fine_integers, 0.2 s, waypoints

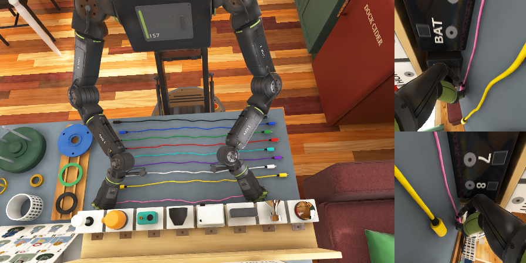R 594 -320 11, 10 -73 -68, 99 7 7, 2, tips 13 34 123, 16 58 124, 6 44 66, -10 40 59, -21 40 53. L 584 307 12, 6 73 -68, -100 1 -7, 1, tips 13 -34 124, 16 -58 125, 7 -44 68, -10 -40 60, -21 -40 55. Base. Camera 706 96 988, -37 -2 -93, 5 100 -4
59359,-32048,1134,16673,17408,-6596,166,1304,3430,12306,1596,5828,12426,649,4364,6617,-980,4025,5888,-2133,3981,5330,58352,30699,1199,-17338,17003,6791,139,1296,-3446,12415,1580,-5791,12540,678,-4379,6837,-964,-4023,6046,-2073,-3973,5502,0,0,0

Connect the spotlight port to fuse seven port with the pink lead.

58407,-31901,2396,16847,17327,-6684,0,1472,3850,12266,1673,5436,12335,652,4466,6324,-978,4175,5604,-2127,4080,5185,57497,30298,2459,-17340,17014,6788,79,1558,-4143,12219,1680,-5089,12340,682,-4385,6413,-964,-4123,5746,-2109,-4074,5254,-11,4,1
